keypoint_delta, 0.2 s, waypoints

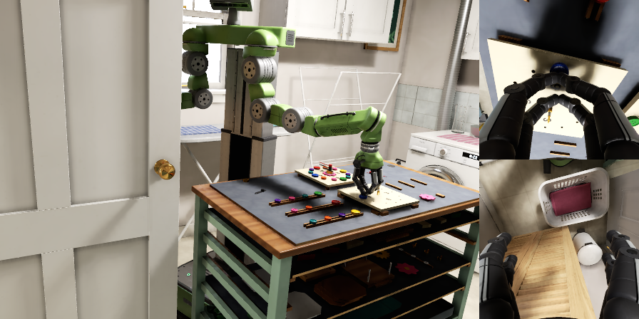R -577 419 1751, 0 100 0, 34 0 -94, 126, tips 18 -74 147, 18 74 147, -18 74 147, -18 -74 147. L 475 464 1332, 10 99 6, -67 2 74, 0, tips 18 3 144, 18 -7 145, -18 -5 146, -18 5 146. Base. Camera 522, 2 27 96, 100 -6 0

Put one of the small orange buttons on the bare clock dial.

R503498496500500501500501501t500500500i500500500m500500500r500500500 L495494490491498520512499496t500521502i500484501m500482500r500518500 B500500500
